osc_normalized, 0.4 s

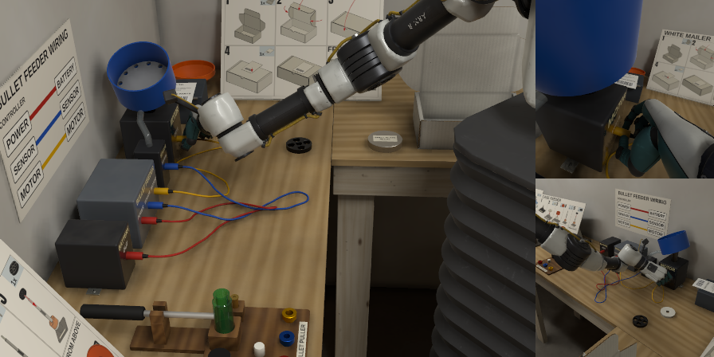R 232 -795 39, 27 -45 -85, -66 -73 17, 1, tips 18 35 106, 20 57 109, 7 45 63, -10 42 57, -22 41 51. Base. Camera 883 451 809, -49 -69 -53, -80 59 -4

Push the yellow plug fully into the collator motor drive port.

[-0.039, 0.044, 0.112, 0.003, 0.000, -0.051, 0.69, -0.005, -0.114, 0.029, -0.015, 0.134, 0.025, 0.000, -0.003, 0.026, 0.001, -0.007, 0.017, -0.003, -0.007, 0.016, 0.000, 0.000, 0.000]
